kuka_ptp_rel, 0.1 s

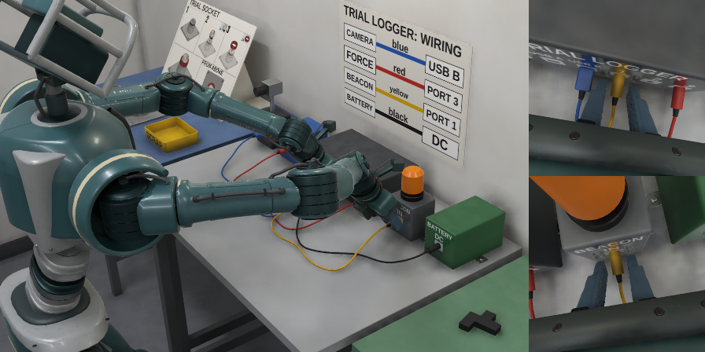R joints 92 32 -114 76 -113 47 59, 657 -203 47, 55 0 -84, 0 -100 0, 26. L joints 85 2 -105 58 -118 59 68, 656 -3 48, 55 0 -83, -1 -100 -1, 27. Torso joints 406. Base. Camera -324 -1304 1006, 45 75 -49, 84 -54 -6

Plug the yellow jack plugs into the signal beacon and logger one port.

R: PTP_REL {A1 0.51, A2 0.39, A3 0.11, A4 0.86, A5 0.01, A6 0.53, A7 0.19}
L: PTP_REL {A1 0.47, A2 0.50, A3 0.09, A4 1.18, A5 -0.01, A6 0.51, A7 0.45}
